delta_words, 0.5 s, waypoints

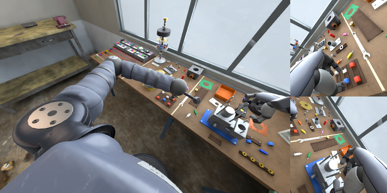R 427 359 199, 0 100 0, 18 0 98, 25, tips 16 19 106, 16 75 108, 6 43 74, -10 40 66, -22 39 59. L 177 495 387, -18 98 12, -55 0 -83, 15, tips 15 -26 124, 15 -68 125, 6 -44 75, -10 -40 66, -22 -39 60. Base. Head 35 52. Camera 1384, 0 79 62, 100 0 0

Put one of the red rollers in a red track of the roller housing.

R right 1 away 1 open 1t500499500i500500500m500500500r500500500l500500500 L left 1 down 82 near 1 tipaway 0 close 1t500500500i500500500m500500500r500500500l500500500 B500500500
